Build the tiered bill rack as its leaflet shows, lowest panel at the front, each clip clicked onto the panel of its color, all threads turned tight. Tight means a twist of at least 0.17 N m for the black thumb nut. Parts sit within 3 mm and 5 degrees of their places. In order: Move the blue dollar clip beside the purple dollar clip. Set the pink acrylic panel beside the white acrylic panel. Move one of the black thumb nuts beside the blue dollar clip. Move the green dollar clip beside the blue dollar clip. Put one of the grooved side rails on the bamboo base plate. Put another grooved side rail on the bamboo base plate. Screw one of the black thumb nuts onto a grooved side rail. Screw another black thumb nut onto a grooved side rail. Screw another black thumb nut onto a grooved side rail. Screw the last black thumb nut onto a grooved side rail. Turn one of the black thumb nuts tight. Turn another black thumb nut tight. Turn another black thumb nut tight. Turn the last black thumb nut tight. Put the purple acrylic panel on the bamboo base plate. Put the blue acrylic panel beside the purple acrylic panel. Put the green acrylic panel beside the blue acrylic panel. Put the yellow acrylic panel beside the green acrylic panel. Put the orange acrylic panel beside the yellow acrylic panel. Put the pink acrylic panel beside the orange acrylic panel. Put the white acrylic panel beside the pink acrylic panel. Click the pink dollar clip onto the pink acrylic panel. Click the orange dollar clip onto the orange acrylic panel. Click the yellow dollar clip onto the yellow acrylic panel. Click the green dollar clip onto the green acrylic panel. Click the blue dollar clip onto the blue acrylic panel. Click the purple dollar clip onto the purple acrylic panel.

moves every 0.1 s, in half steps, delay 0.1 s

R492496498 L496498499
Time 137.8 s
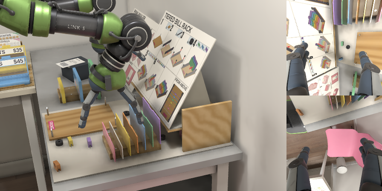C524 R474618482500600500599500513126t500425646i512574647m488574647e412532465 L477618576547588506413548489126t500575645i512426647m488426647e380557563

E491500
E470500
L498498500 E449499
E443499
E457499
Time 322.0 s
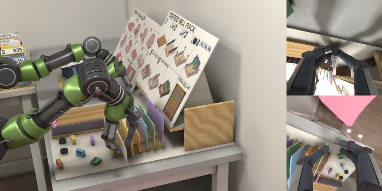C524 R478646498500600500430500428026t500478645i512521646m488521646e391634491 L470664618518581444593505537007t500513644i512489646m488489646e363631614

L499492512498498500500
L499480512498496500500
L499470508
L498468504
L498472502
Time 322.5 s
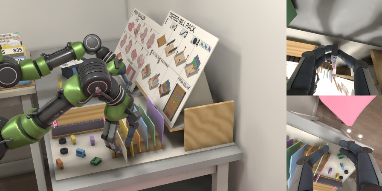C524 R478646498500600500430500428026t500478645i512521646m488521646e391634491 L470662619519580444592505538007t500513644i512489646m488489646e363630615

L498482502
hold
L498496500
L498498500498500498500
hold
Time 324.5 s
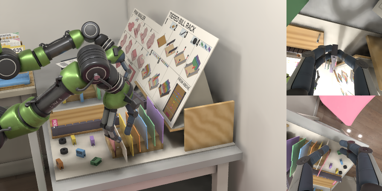C524 R478635498500600500430500428026t500478645i512521646m488521646e392622491 L470647620520580443592505538007t500513644i512489646m488489646e364619615

R498450502e500450500 L498450500e502448500
R496450500e500448500 L498448500e502448500
R496448500e502448500 L496446500e502448500
R496446500e502448500 L496446500e504448500
R498446500e504448500 L498448500e504448500
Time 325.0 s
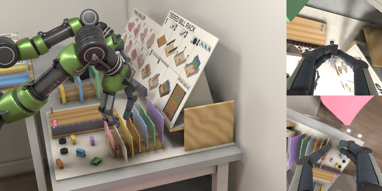C524 R478623498500600500430500428026t500478645i512521646m488521646e392611491 L470635620520580443592505538007t500513644i512489646m488489646e364608615

R498448500e502448500 L498448500e504448500
R498452500e502448500 L498450500e504448500
R498452500e500448500 L498450500e502448500
R498448500e502448500 L498448500e504446500
R498446500e502448500 L498446500e504446500
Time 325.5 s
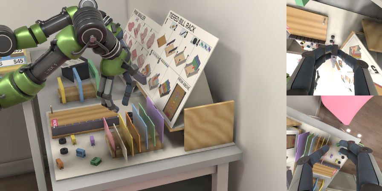C524 R478614498500600500430500428026t500478645i512521646m488521646e392602491 L470626620520580443592505538007t500513644i512489646m488489646e364599615

R498452500e500448500 L498450500e502448500
R498462500e496454501 L498462500e500452500
Re496470501 L496478500e500468500
hold
hold
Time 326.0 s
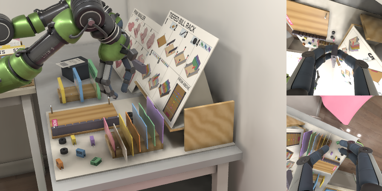C524 R478604498500600500430500428026t500478645i512521646m488521646e391592491 L470617620520580443592505538007t500513644i512489646m488489646e363588615

R498496502
hold
L498496502
hold
L492502497500496500500
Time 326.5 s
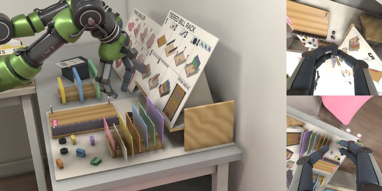C524 R478604498500600500430500428026t500478645i512521646m488521646e391592491 L470616620520580443592505538007t500513644i512489646m488489646e363588615

L483508492500492500500
L464522483500484500500
L445536473500478500500
L424552462498468500500
L409562455498462500500
